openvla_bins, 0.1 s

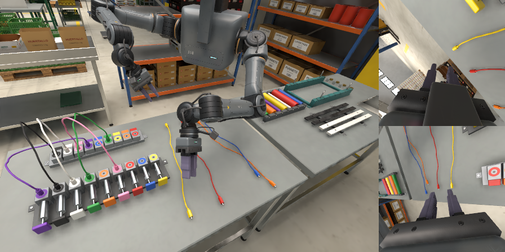R -170 -139 838, 46 65 61, -82 57 1, 28. L -1 162 606, 0 100 -7, 52 6 85, 28. Base. Camera 678, 7 -76 -65

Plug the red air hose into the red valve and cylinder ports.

146 128 140 140 112 140 77 144 132 130 125 151 118 77 128 128 128
